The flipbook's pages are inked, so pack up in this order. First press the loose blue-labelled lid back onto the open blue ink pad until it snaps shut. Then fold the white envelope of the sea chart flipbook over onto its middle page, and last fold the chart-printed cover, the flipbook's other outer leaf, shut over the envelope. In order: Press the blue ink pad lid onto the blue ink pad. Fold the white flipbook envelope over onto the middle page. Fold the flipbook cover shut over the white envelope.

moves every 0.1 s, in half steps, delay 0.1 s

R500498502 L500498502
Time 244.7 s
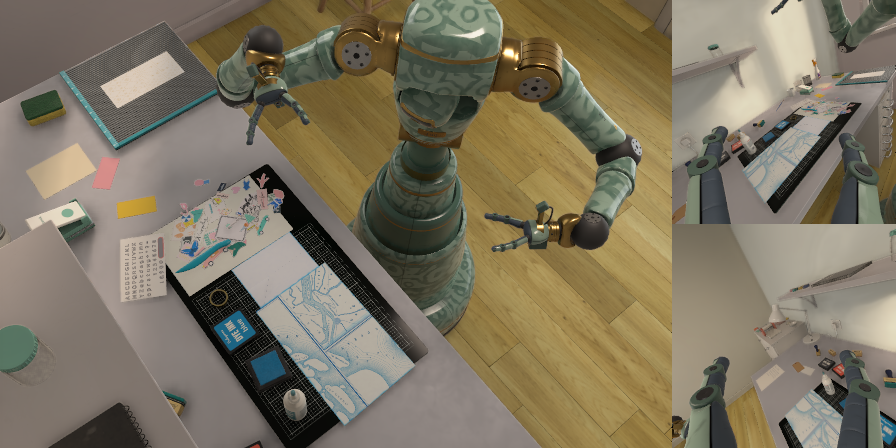C561 R475716408515507401407536488083t500451596i500549597e449767476 L570770390400507504507542591083t500550596i500451597e644782442

R500502502 L500504502
R502514502e500514500 L502514502e490528500
R502528502e498528498 L502528502e484550500
R500540502e498540496 L500538502e486558500
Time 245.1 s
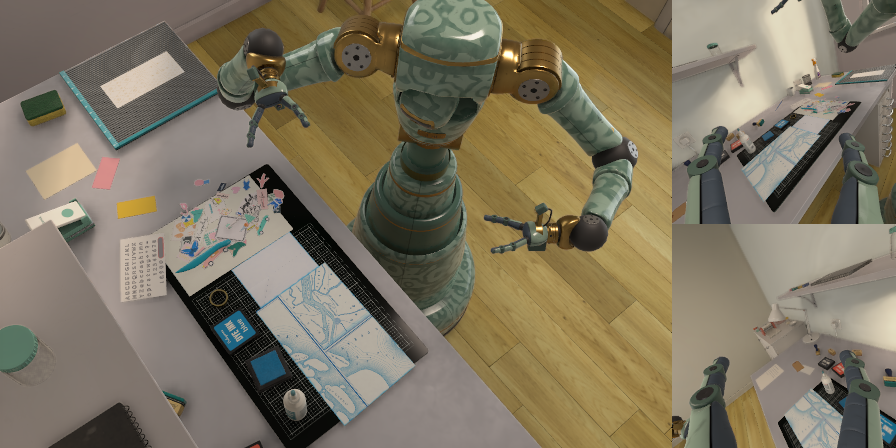C561 R475719408515507401407536488083t500450596i500549597e449771476 L570773390400507504507541591083t500550596i500451597e642787442

R500548502e502550496 L500548502e486560502
R500554502e506556496 L502554502e486558504
R500546502e502550496 L502546502e490552502
R502538502e498540496 L500538502e494548498
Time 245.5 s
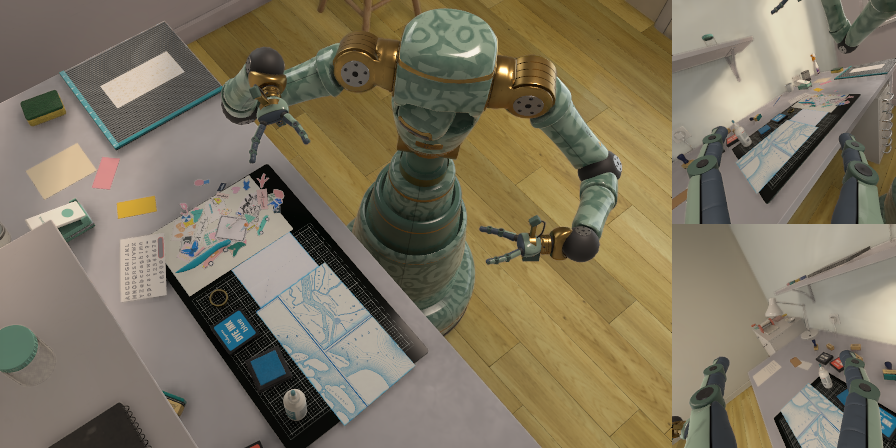C561 R475731408515507401407536488083t500450596i500549597e450782475 L570785390400507504507541591083t500550596i500451597e640800443

R502536502e496538496 L500536502e496546496
R502540502e498542496 L502540502e494548498
R502542502e500544494 L502542502e494548498
R500538504e498542494 L500538502e494546498
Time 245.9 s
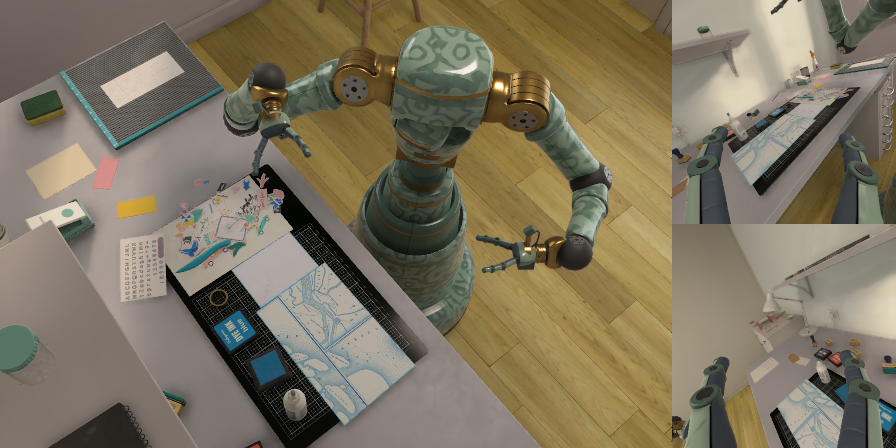C561 R475739408515507401407536488083t500450596i500549597e450789474 L570793390400507504507541591083t500550596i500451597e639808443

R500536504e498538496 L500536502e494546498
R502536504e498538494 L502536502e494546498
R502532504e494534494 L502532502e496544496
R502520504e492520496 L500520502e496538494
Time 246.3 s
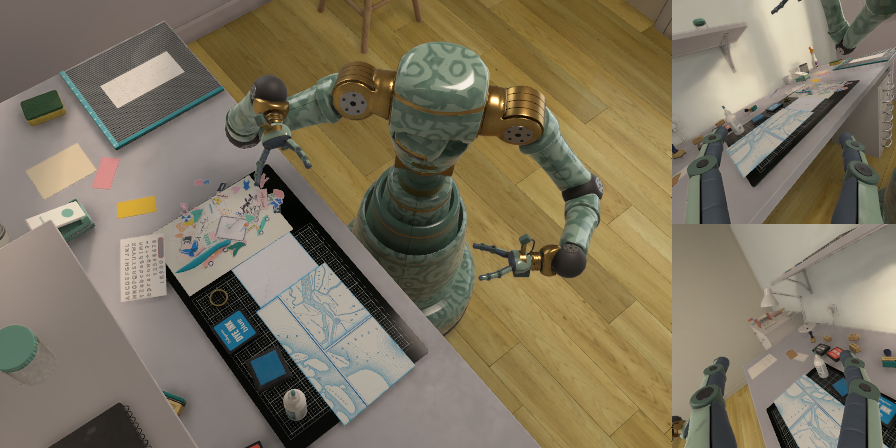C561 R475748408515507401407536488083t500450596i500549597e449800473 L571802390400507504507541591083t500550596i500451597e638821442

Le496520496
hold
hold
L502500502
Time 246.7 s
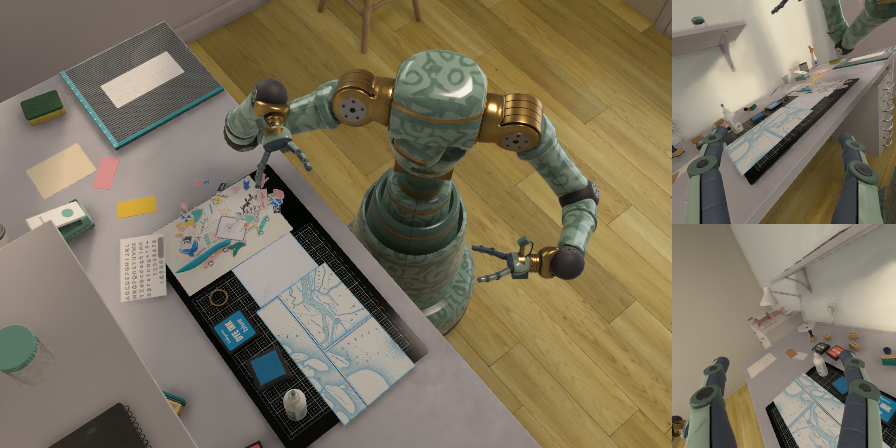C561 R475749409515507401407536488083t500450596i500549597e448801473 L570803390400507504507542591083t500550596i500451597e637823442

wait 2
R500500500
R500502494502498496500
R500506486506498492500e500500490
R499512478510496490500e501500482
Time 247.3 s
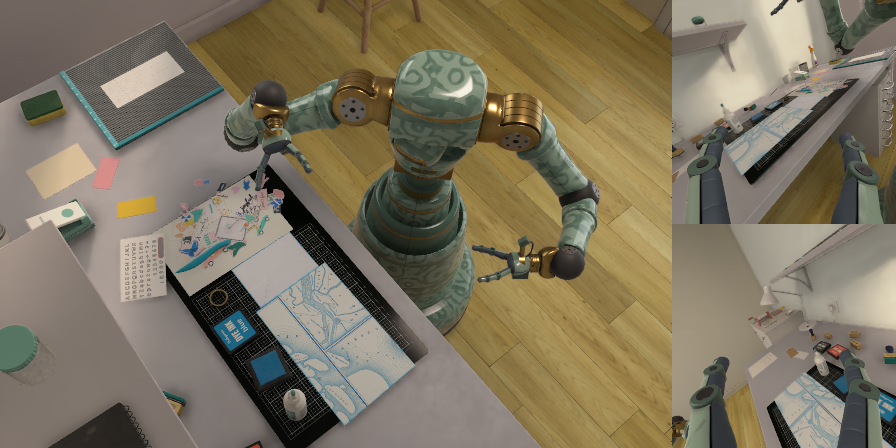C561 R475749407516508402408538488083t500450596i500549597e448801473 L570803390400507504507542591083t500550596i500451597e637823442

R499516470512496488500e501498480
R501520464516496486500e501496478
R503526456520494485500e501494476
R505534450523494483500e501494472
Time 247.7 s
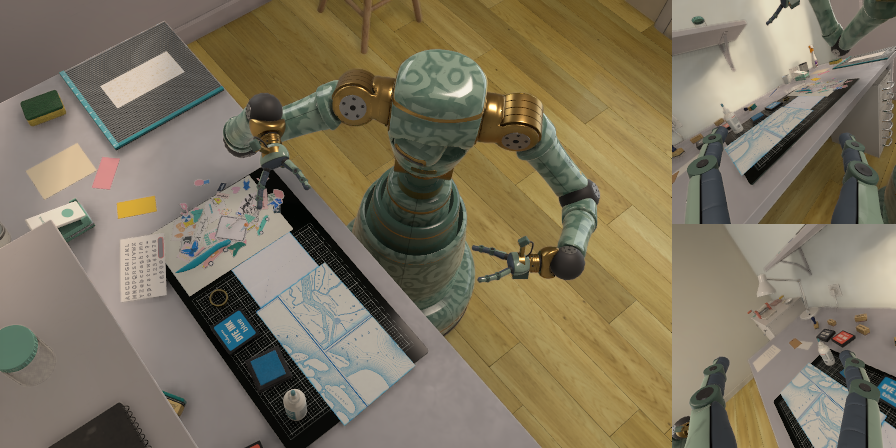C561 R475755398522519404414550490083t500450596i500549597e448800467 L570803390400507504507542591083t500550596i500451597e637823442

R508540444526494485500e501494468
R510548440530496485500e503490466
R514554440532498485500e503488466
R516562440534500487500e503486464
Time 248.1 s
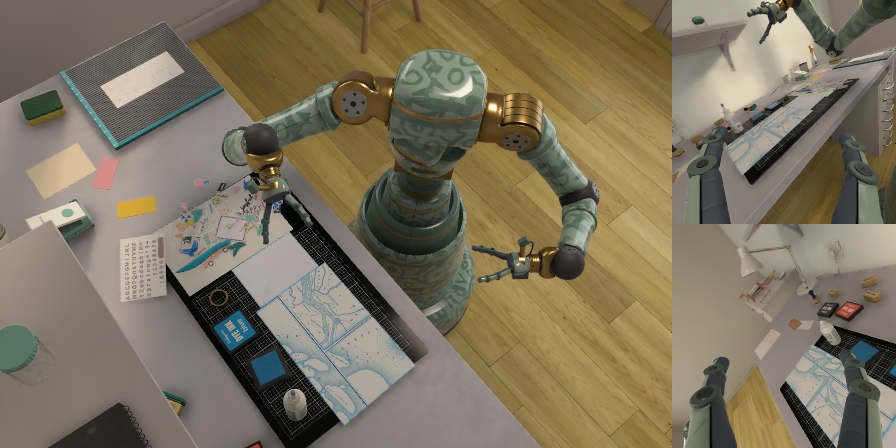C561 R477766385528537412421561500083t500450596i500549597e449798460 L570803390400507504507542591083t500550596i500451597e637823442

R514570440538502491500e503484462
R514576444540504495500e505480462
R511580450540506499500e505478464
R505584456540510501500e505476466
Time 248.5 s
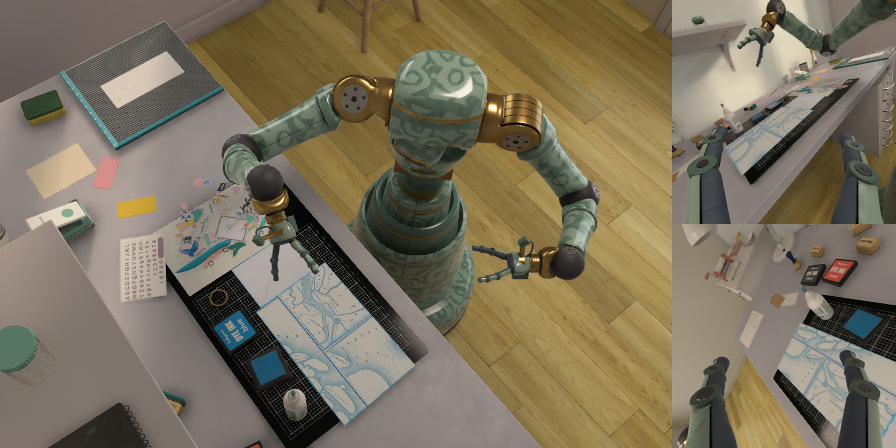C561 R480783372528561425424561521083t500450596i500549597e450794452 L571803390400507504507542591083t500550596i500451597e637823442

R497586464540512505500e507476466
R489584472540514509500e507476468
R481582479538518513500e507474470
R470576487534520517500e507476474
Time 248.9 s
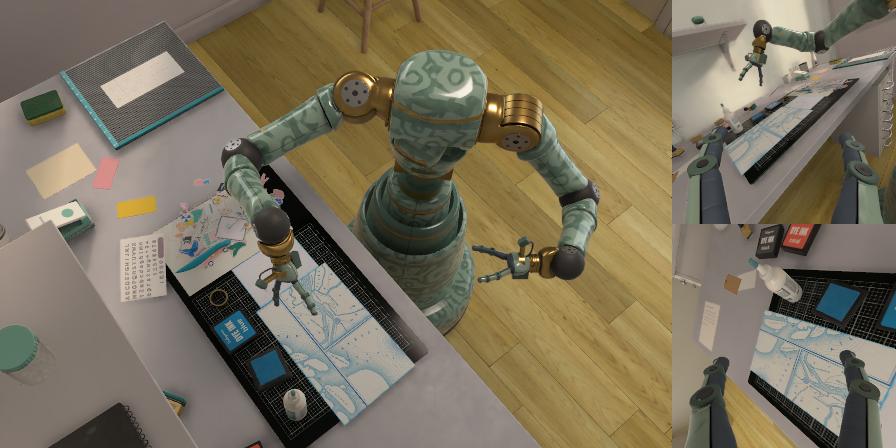C561 R478800366518579442425549544083t500450596i500549597e450790447 L570803390400507504507541591083t500550596i500451597e637823442

R460568495531520519500e507474476
R452562503527522521500e505474482
R448552507523522521500e504476484
R446540510521522519500e504476486
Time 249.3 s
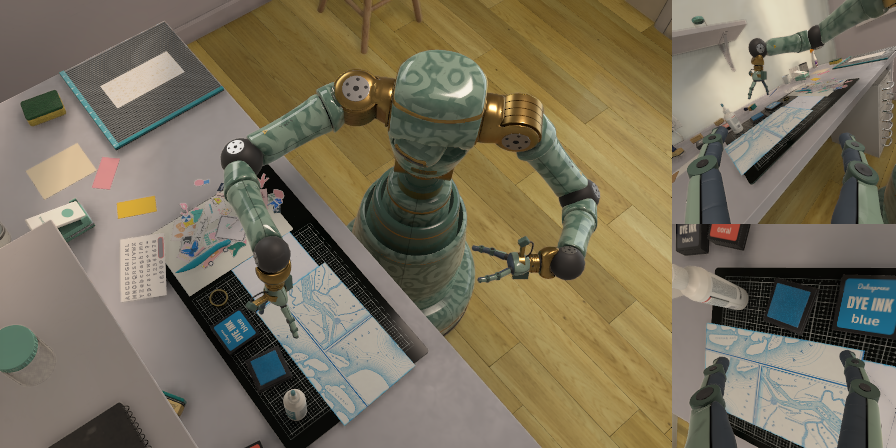C561 R466817365495593462429523567083t500450596i500549597e451783442 L571803390400507504507542591083t500550596i500451597e637823442

R446530512517520519500e504478486
R450524513515518518500e504482490
R456516513512514516500e504486490
R464510513508512512500e502488494
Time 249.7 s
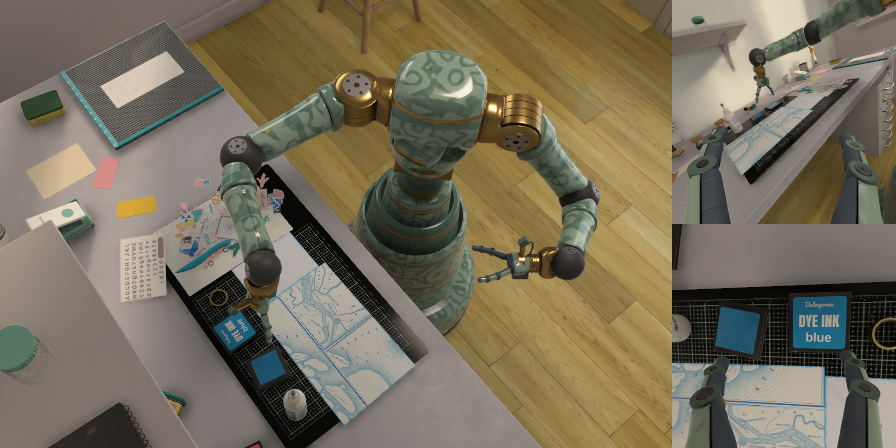C561 R455822367480595475437507577083t500450596i500549597e452779441 L570803390400507504507541591083t500550596i500451597e637823442

R474506511506510510500e502492496
R484502508504506506500e504496492
hold
R500500502
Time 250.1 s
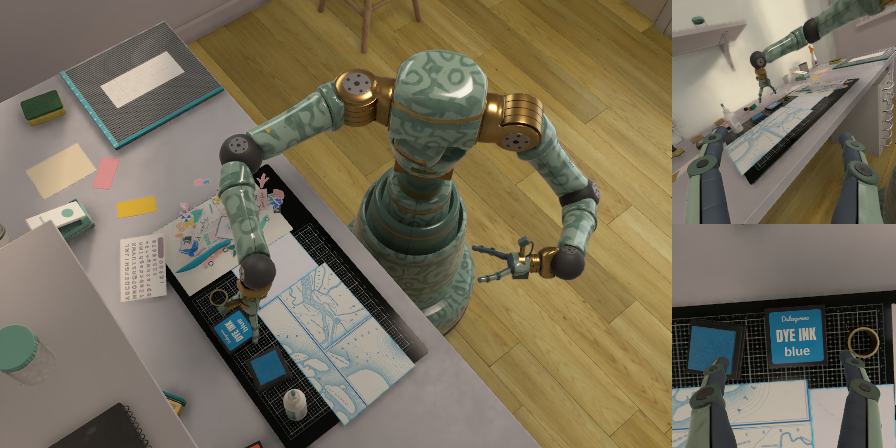C561 R450823369472594480441500581083t500450596i500549597e452777440 L571803390400507504507542591083t500550596i500451597e637823442

hold
hold
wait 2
R500496504
hold
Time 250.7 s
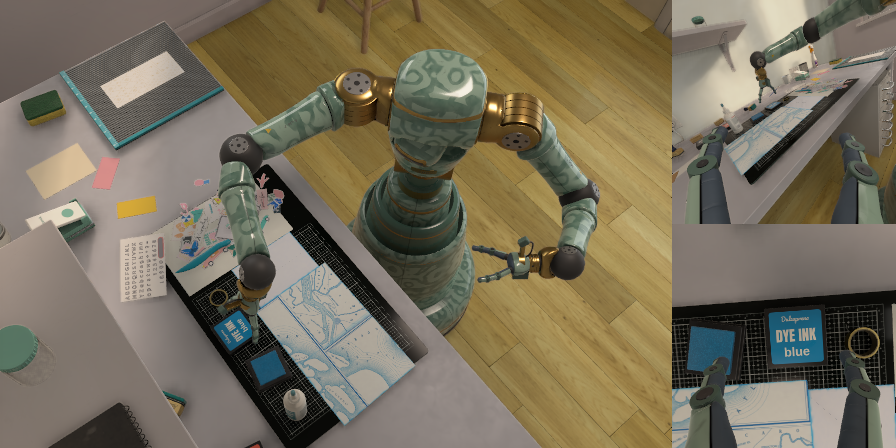C561 R450823369473594480441500581083t500450596i500549597e452777440 L571803390400507504507542591083t500550596i500451597e637823442

R502496502
hold
R502498502
hold
R494510504
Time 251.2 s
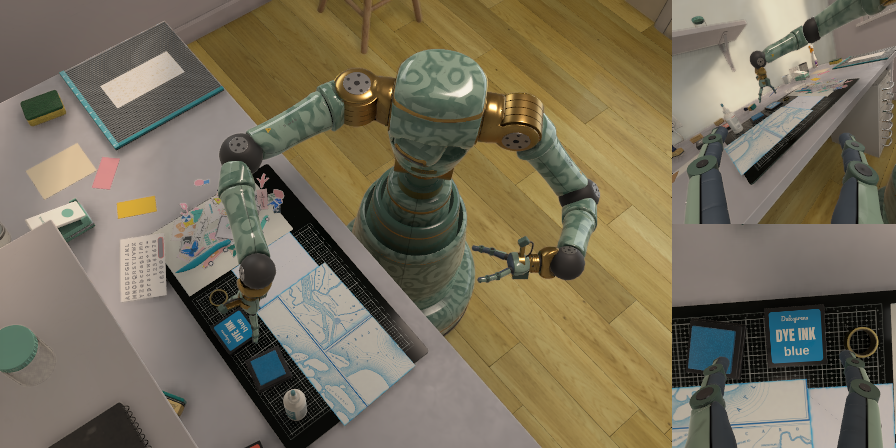C561 R450823369473594480441500581083t500450596i500549597e452777440 L571803390400507504507542591083t500550596i500451597e637823442

R484526504
R480538503
R478542503500498502500
R484538504
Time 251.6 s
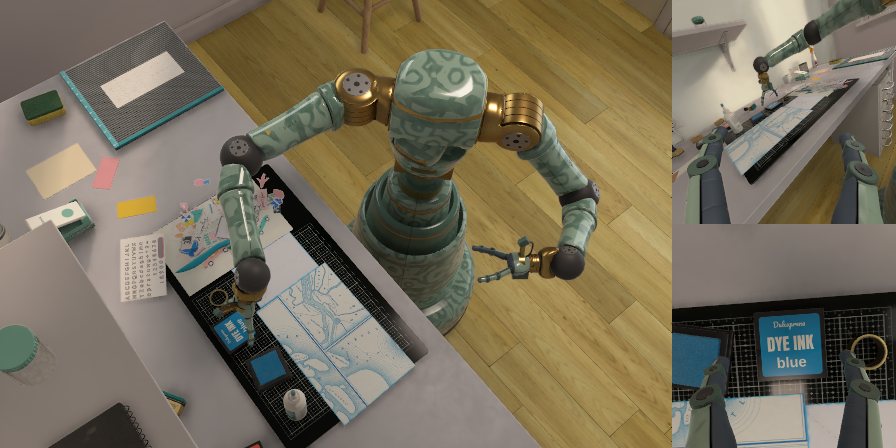C561 R446831370472594480441500580083t500450596i500549597e452780441 L570803390400507504507542591083t500550596i500451597e637823442

R492530504500500500500
R498524502
R500522502
R500516502
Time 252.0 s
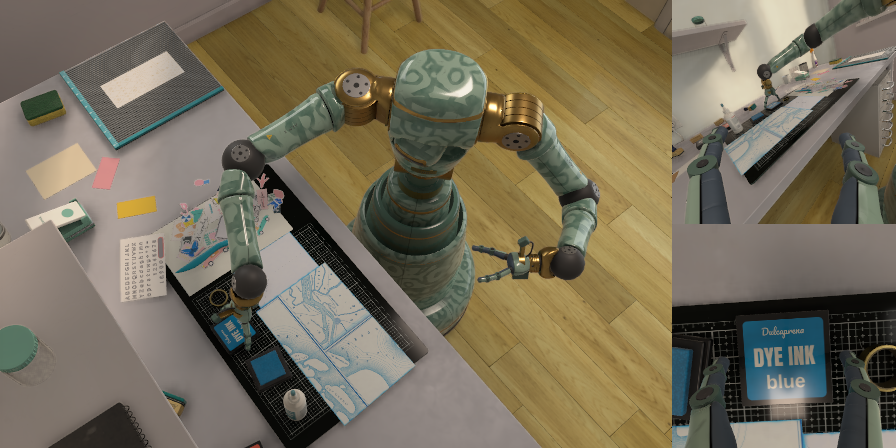C561 R445837370472594480441500580083t500450596i500549597e453782440 L571803390400507504507542591083t500550596i500451597e637823442

hold
hold
Rt500505500i500493500
Rt500512500i500488500
Rt500512500i500489500
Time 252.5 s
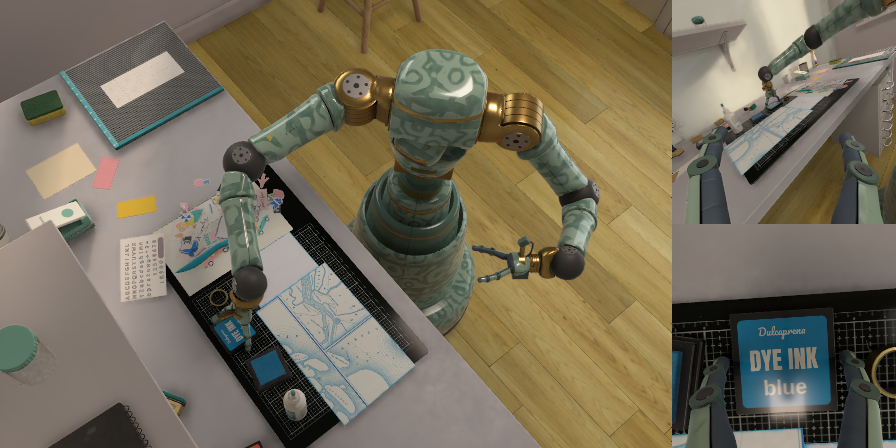C561 R445838370472594480441500580081t500453597i500545597e453783440 L570803390400507504507542591083t500550596i500451597e637823442

Rt500506501i500493501
Rt500518502i500469500
Rt500533498i500448489
Rt500540495i500443482
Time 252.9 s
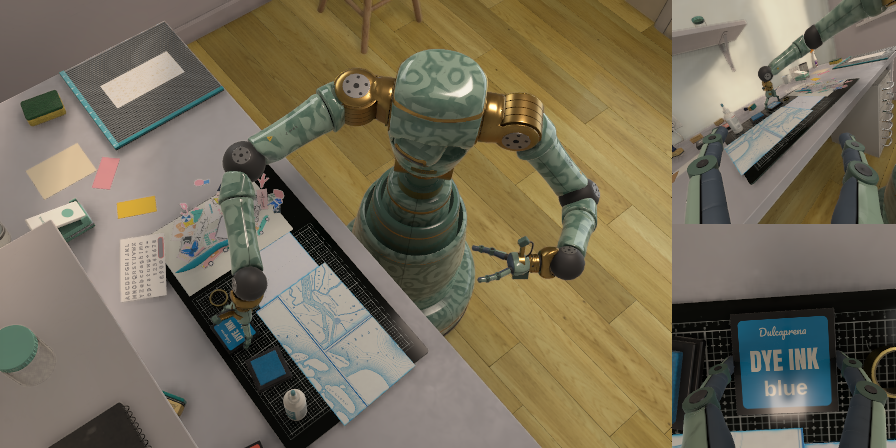C561 R445838370472594480441500580071t500458597i500540597e453783440 L570803390400507504507542591083t500550596i500451597e637823442

Rt500541493i500445480
Rt500542491i500445479
Ri500445478
hold
R502490502
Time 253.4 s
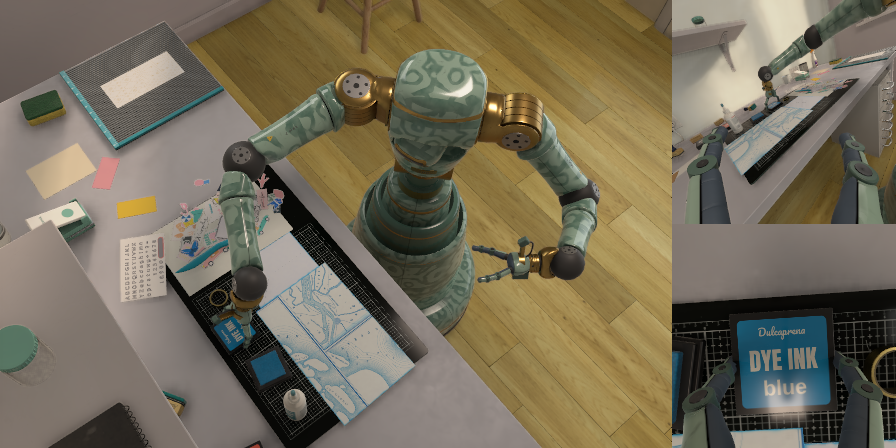C561 R445838370472594480441500580070t500459597i500540597e453783440 L570803390400507504507542591083t500550596i500451597e637823442

R502482502
R500476502
R500474502
R502476502
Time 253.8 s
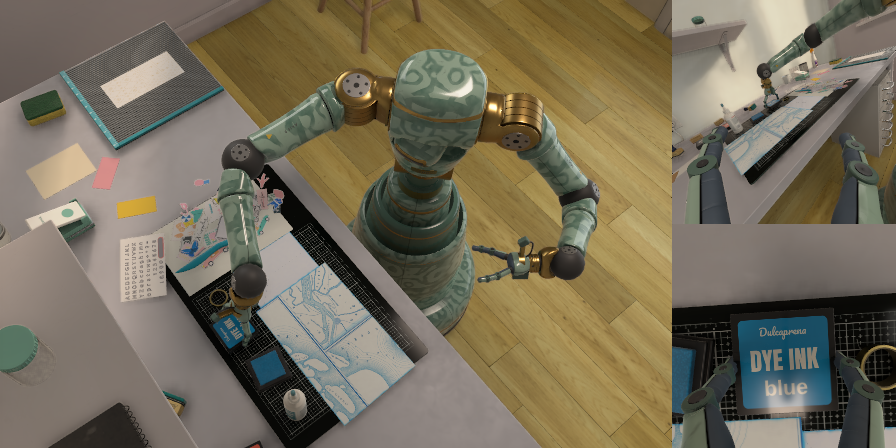C561 R445834370472594480441500581070t500460597i500540597e452781441 L570803390400507504507542591083t500550596i500451597e637823442

R502482502
R500490502
hold
hold
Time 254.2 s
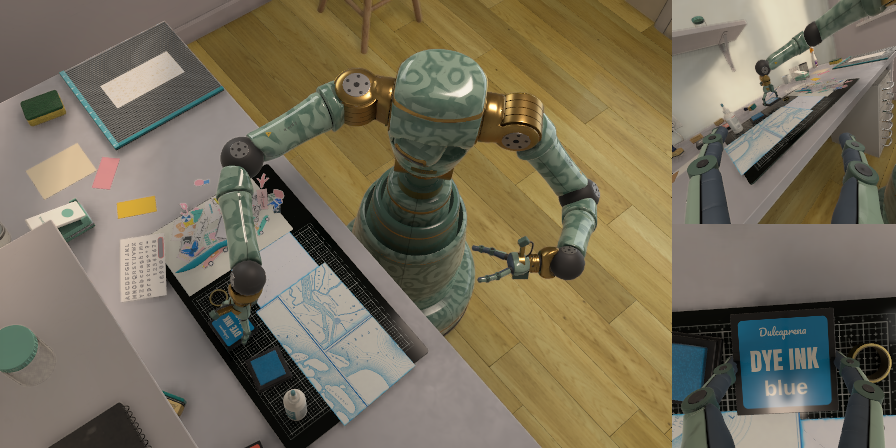C561 R445832370472594480441500580070t500460597i500540597e452780441 L570803390400507504507542591083t500550596i500451597e637823442

R504498500
R518498485500504500500
R533500467500510500500
R543500455500514500500
R549500449500516500500
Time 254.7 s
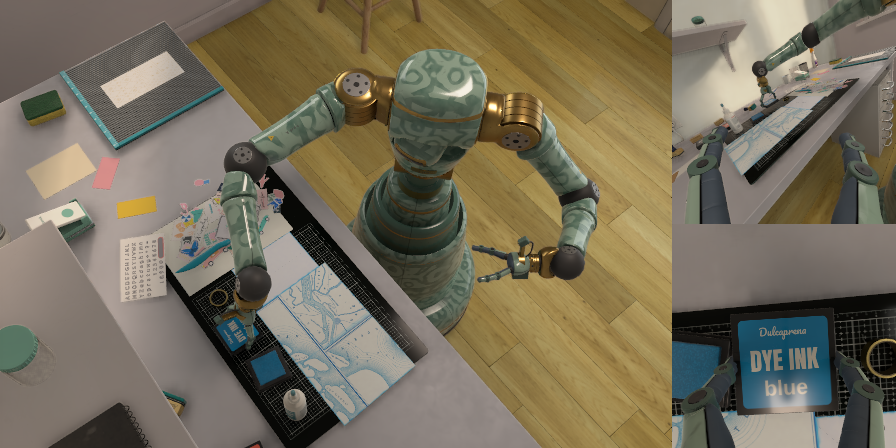C561 R449832364471594481445500583070t500460597i500540597e457781433 L570803390400507504507541591083t500550596i500451597e637823442

R552500445500516500500
R550502447500514500500
R541502457500512500500
R531504469498510500500
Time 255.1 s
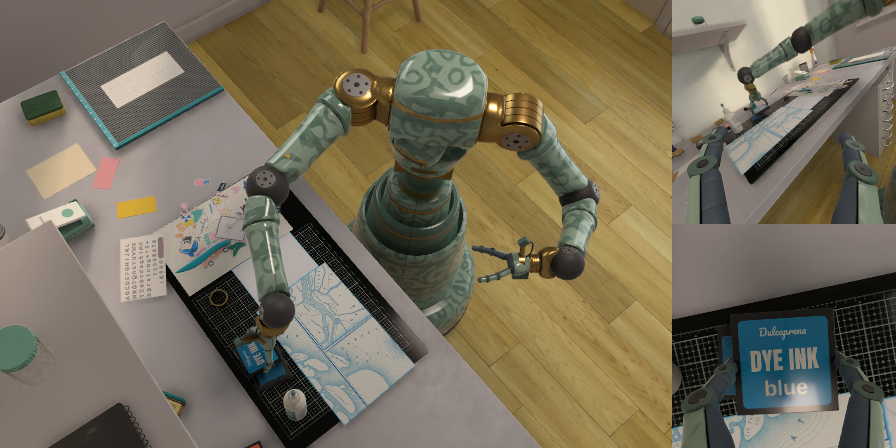C561 R460833352470594485455500589070t500460597i500540597e470782420 L571803390400507504507541591083t500550596i500451597e637823442

R518510485498506500500
R506516496
R500512502
R500508504
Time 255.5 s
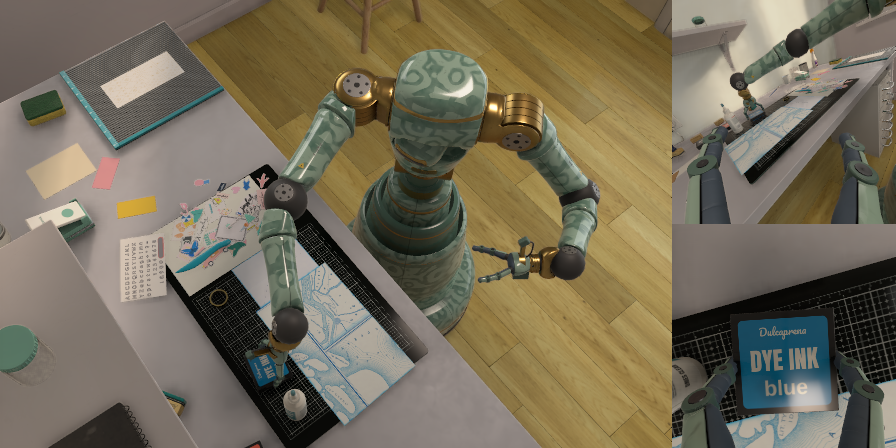C561 R463835349469594486458500591070t500460597i500540597e474784418 L571803390400507504507542591083t500550596i500451597e637823442

R500506504
R500508504
R500512504
R500516504500500500500
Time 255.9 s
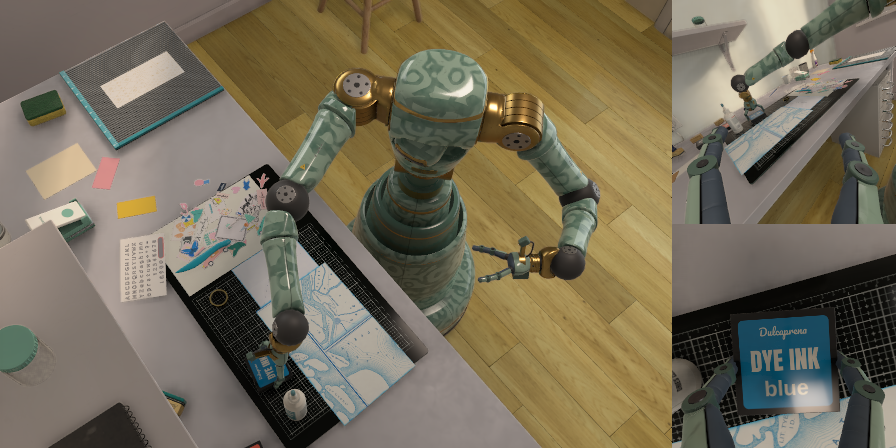C561 R463836349469594486458500591070t500460597i500541597e475784417 L571803390400507504507542591083t500550596i500451597e637823442

R500516504t500539492
R500520504
R498522504
R498522504
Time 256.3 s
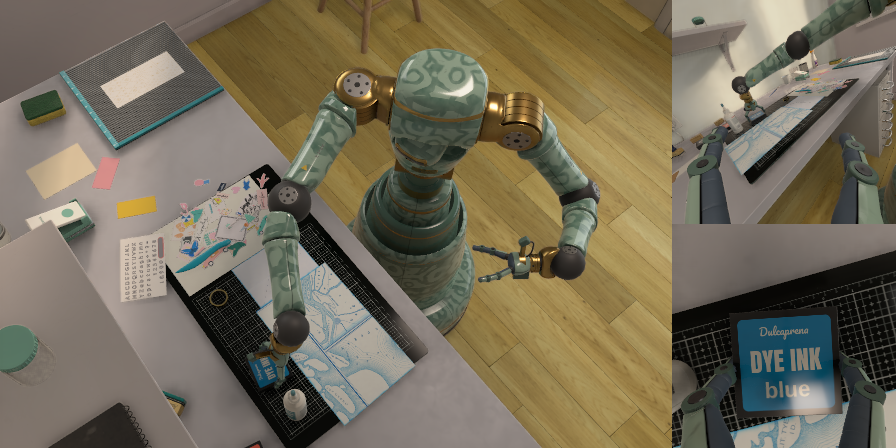C561 R464838349468594485458500591070t500461597i500542597e476785417 L571803390400507504507542591083t500550596i500451597e637823442

R498522504
R498524504
hold
hold
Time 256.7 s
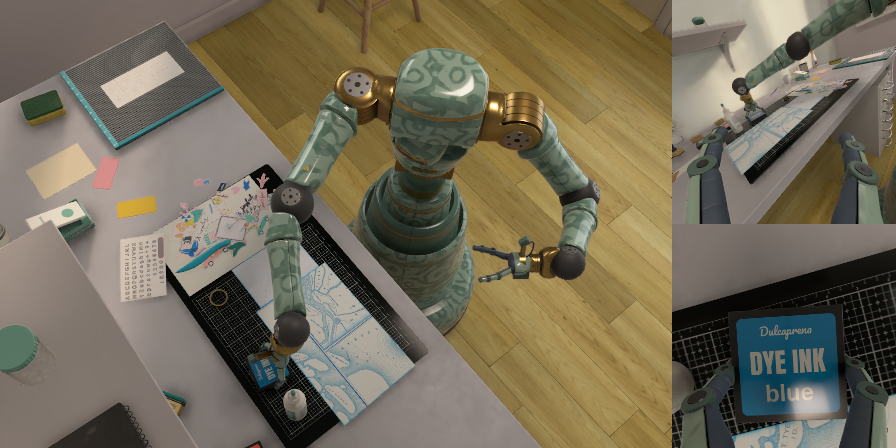C561 R464839348468594485458500591070t500462597i500543596e477786417 L571803390400507504507542591083t500550596i500451597e637823442

hold
R498510506
R498498506
R498496506
hold
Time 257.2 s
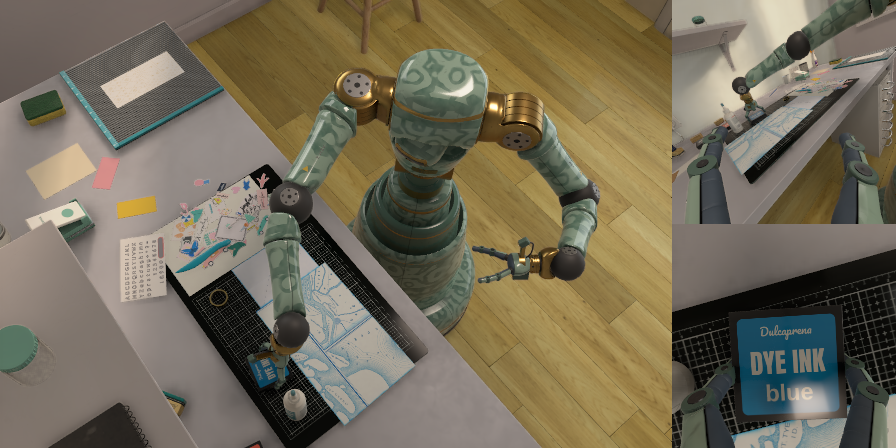C561 R464838348469594486458500591070t500462597i500543596e476785417 L571803390400507504507541591083t500550596i500451597e637823442

hold
Rt500533494i500446487
Rt500523499i500457496
Rt500507503i500480504
Rt500494501i500501502
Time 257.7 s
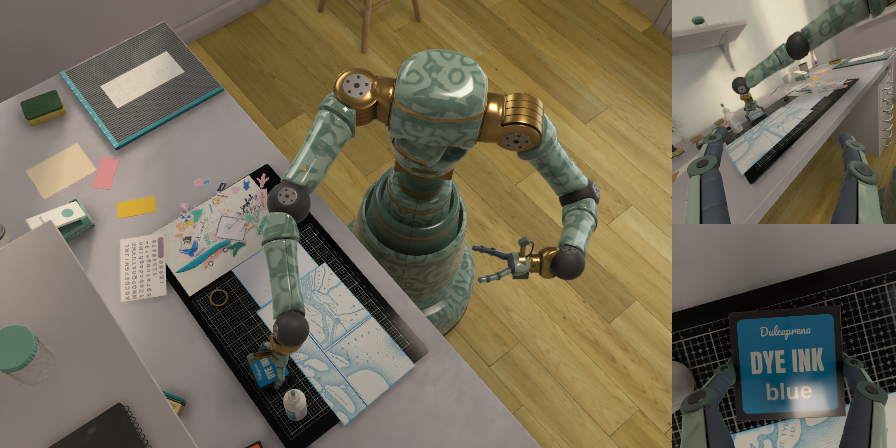C561 R464838349469594486458500591071t500460597i500543597e476785417 L571803390400507504507542591083t500550596i500451597e637823442

Rt500490500i500507500
Rt500492499
Rt500495499
hold
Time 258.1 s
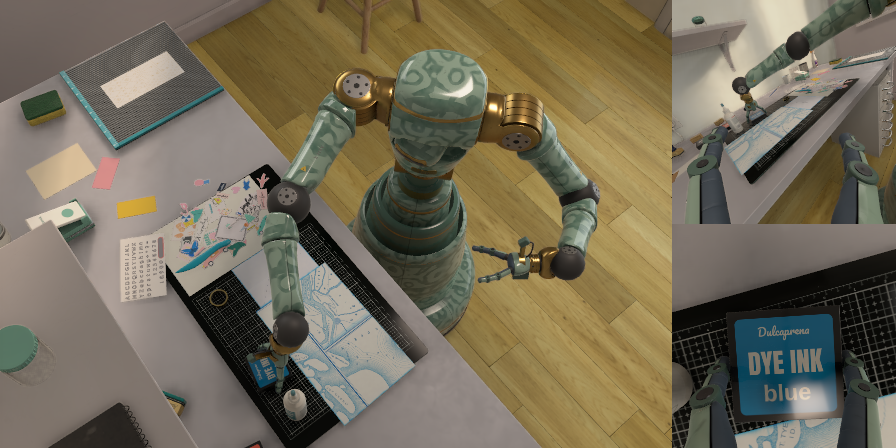C561 R463839349469594486458500591083t500451597i500550597e476785417 L571803390400507504507542591083t500550596i500451597e637823442

hold
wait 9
R504476508 Lt500492499i500511497
R508456514t500504500i500494500 Lt500488496i500512496
R505458536502498496500t500512496i500488496 Lt500488495i500511494
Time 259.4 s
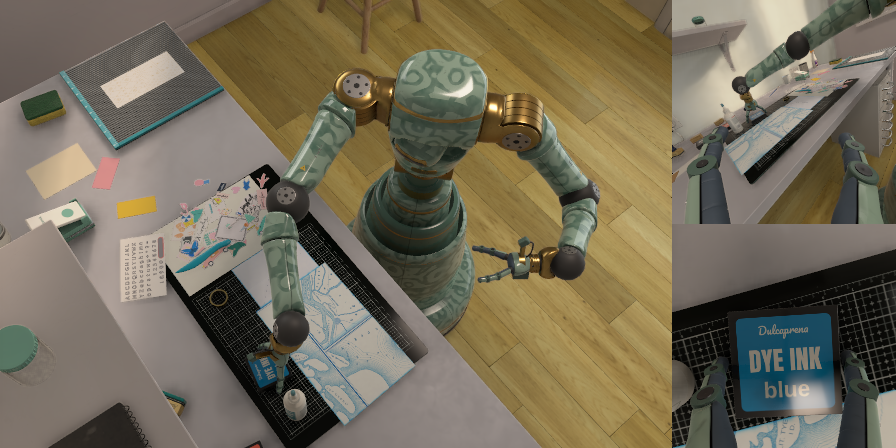C561 R464835349469594486458500591083t500450596i500549597e473783419 L571803390400507504507542591077t500545596i500457597e637823442

R502470562504494492500i500489495 Lt500490492i500512490
R498484580504492488500t500511493i500489491 Lt500487491i500511491
R493498590504490486500t500509492i500489490 Lt500489493i500510494
R491506594504490486500t500505494i500495495 Lt500492496i500510497
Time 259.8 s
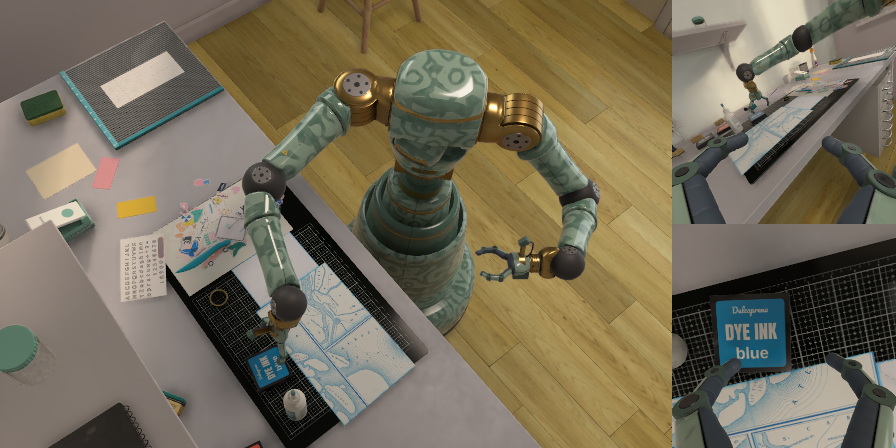C561 R464830363476596487454500589058t500464591i500534591e458781432 L571803390400507504507542591045t500529587i500473586e637823442

R491506594504490484500t500503496i500496496 Lt500492498i500508499
R491504594506490484500t500502497i500498498 Lt500490498i500504498
R491504594506490486500t500502498 Lt500496500i500503500
R493506592506490486500t500502499 Lt500496499i500505498
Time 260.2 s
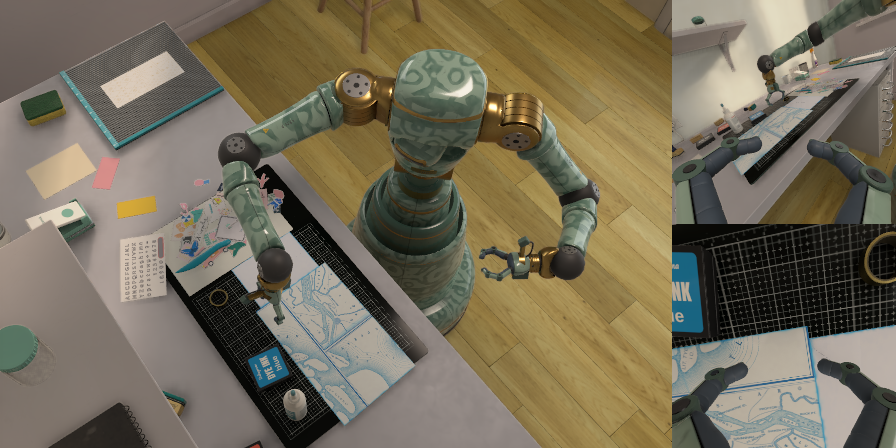C561 R462832384488599489447503585047t500470585i500528586e447781451 L571803390400507504507542591027t500518584i500480584e637823442

R493506592504490486500t500502500 Lt500492497i500514494
R491504592504490486500t500502500 Lt500486492i500520486
R492504588506490486500 Lt500504501i500496502
R494504570504492488500 Lt500509504
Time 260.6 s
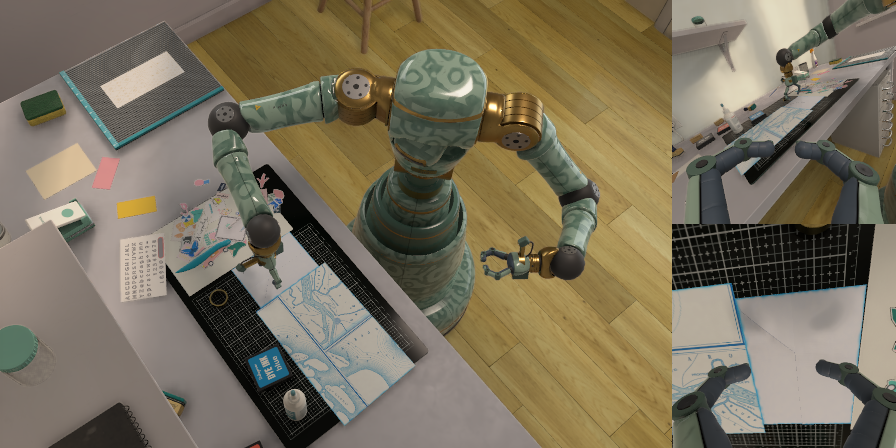C561 R461833404499600493441505581044t500472585i500527585e443778469 L570803390400507504507542591002t500508579i500495576e637823442

R497502550502496492500
R499500526502498496500
hold
hold
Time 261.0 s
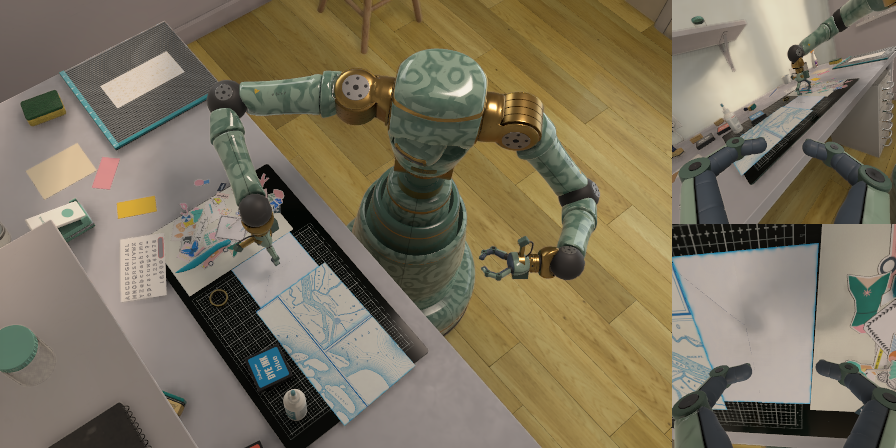C561 R460834413504600495439507579044t500472585i500527585e443777475 L570803390400507504507542591026t500519585i500482584e637823442

hold
hold
hold
L502498504
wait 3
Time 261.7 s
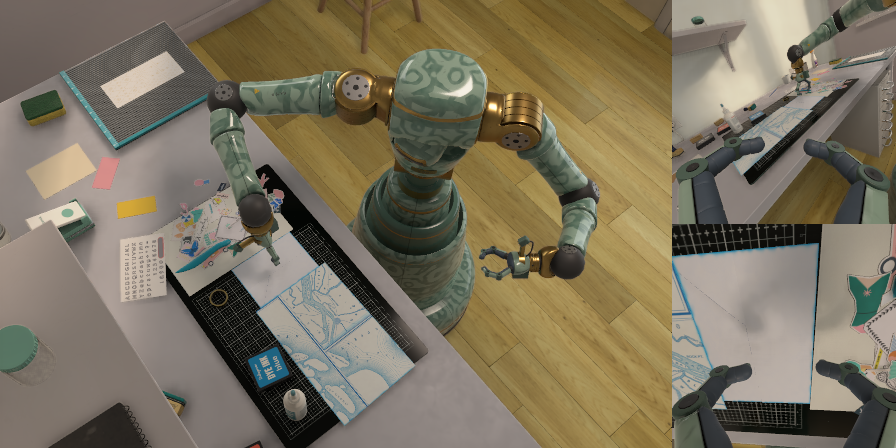C561 R460834413504600495439507579044t500472585i500527585e443777475 L571803391400507504507542591026t500519585i500482584e637823442

L500500500
L496504496506500500500
L486512486514498500500e485512482
L473522473524498499500e471518471
L457530463534500495500e459518459
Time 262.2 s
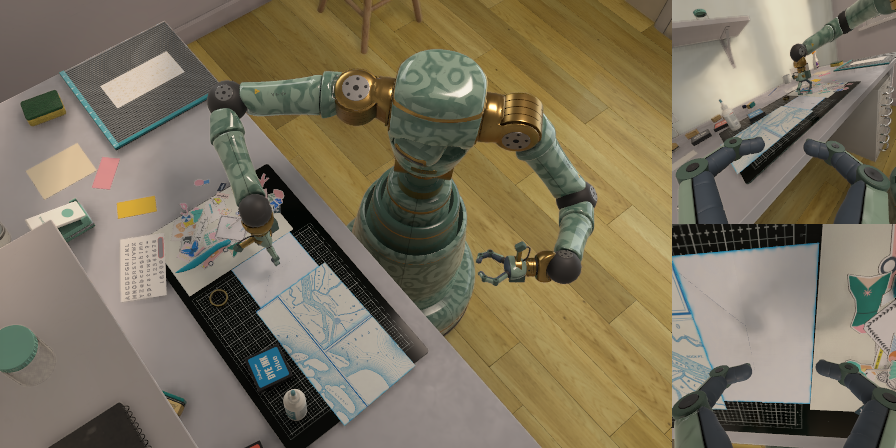C561 R460834413504600495439507579044t500472585i500527585e443778475 L567806387400507504506531595026t500519585i500482584e634825439

L439536458544502491500e449516449
L419542458550504487500e440512438
L401546461553506481500e430504430
L383546467553506471500e420494422
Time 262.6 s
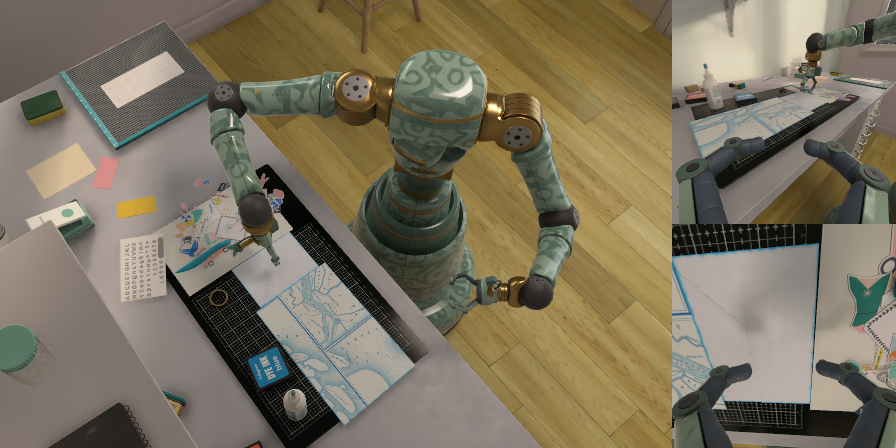C561 R460834413504600495439507579044t500472585i500527585e443778475 L549815377402514511511494599026t500519585i500482584e621828426

L371546474551506459500
L368544484545504449500
L376542490536500441500e408450421
L392542491524494435500e410436427
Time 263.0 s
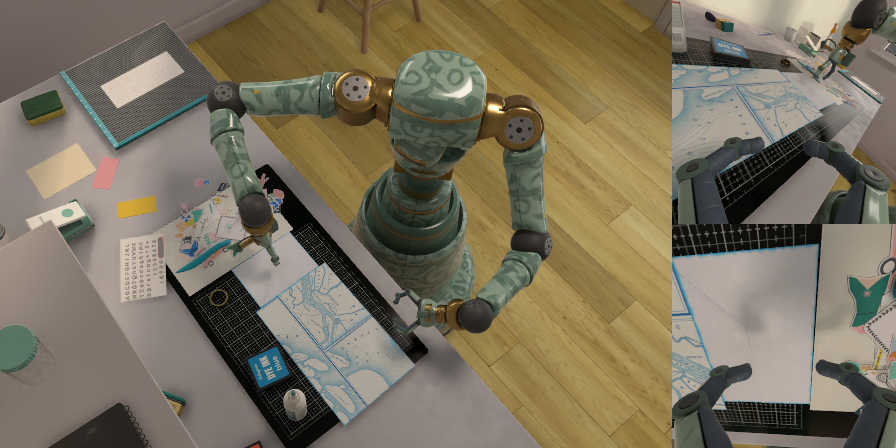C561 R460834413504600495439507579044t500472585i500527585e443778475 L521826373413544524503458591026t500519585i500482584e601821408

L414538484510486430500e412426437
L437528474498478430500e417420450
L459516463488470436500e425420462
R502498502 L479504453478466445500e435426474
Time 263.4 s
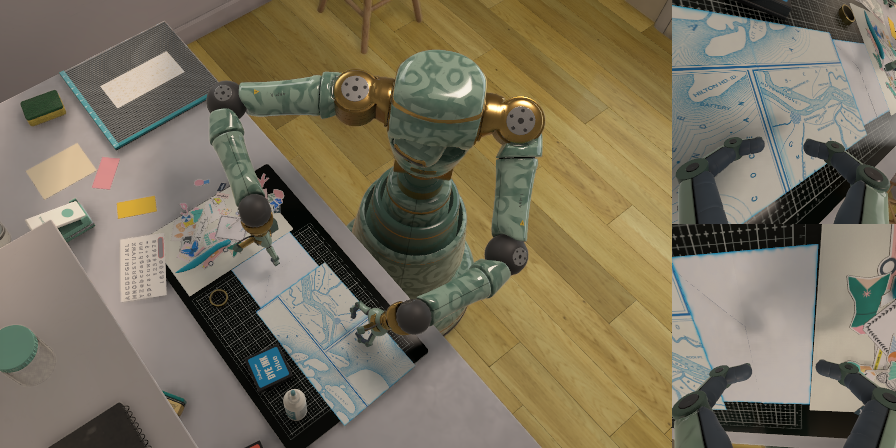C561 R460834413504600495439507579044t500472585i500527585e443778475 L506834367444582512467465588026t500519585i500482584e583804396

L493492450473468455500e446432484
L501484450473470465500e454442491
L505480458477476475500e464456495
L507482472482484483500e476472499
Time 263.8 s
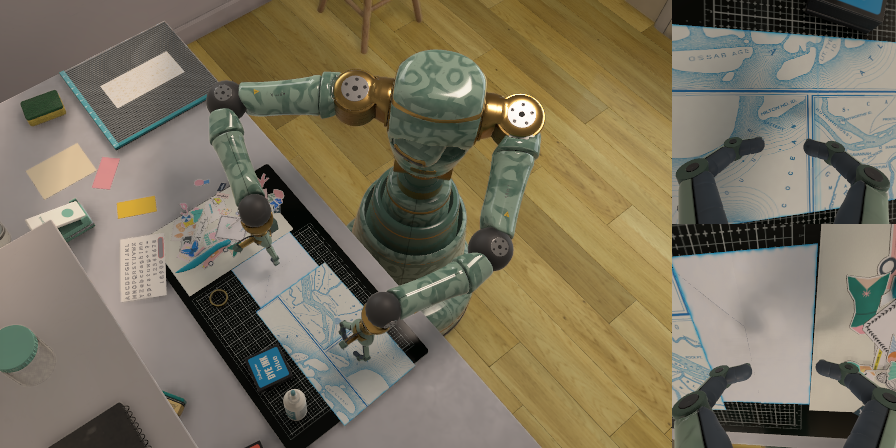C561 R460834413504600495439507579044t500472585i500527585e443778476 L505832355469594484442494581026t500519585i500482584e574791394

L504488486490492492500e486486504
Le492496504
hold
hold
hold
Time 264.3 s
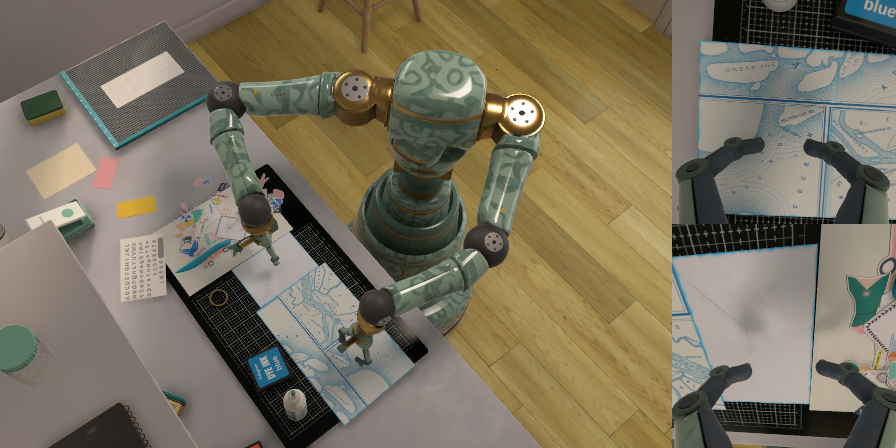C561 R460834413504600495439507579044t500472585i500527585e443778476 L506830353473594479439500579026t500519585i500482584e572789394

R502504502 L504516504
R502508502 L504532506500498502500
R502510502 L504536506
R504510500 L504536504
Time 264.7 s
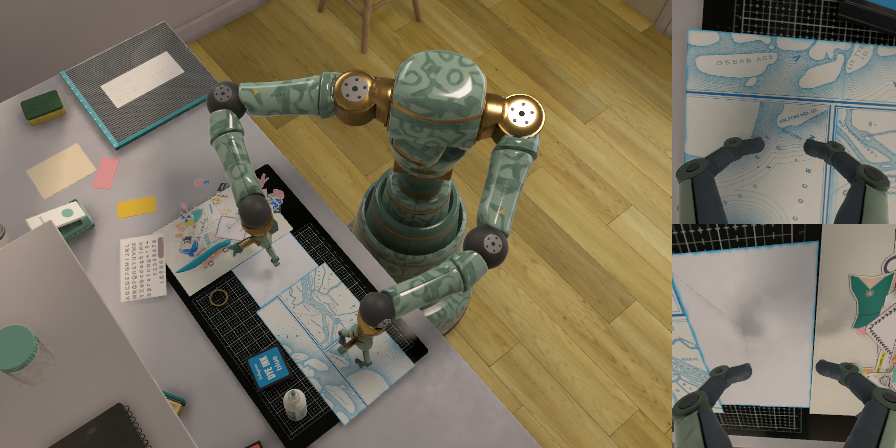C561 R460836413504600495439507579044t500472585i500527585e443778475 L506836354473594479438500579026t500519585i500482584e573792395

R504510500 L502526504
R502510502 L502518504
R502510502 L502514502
R502510502 L504512502
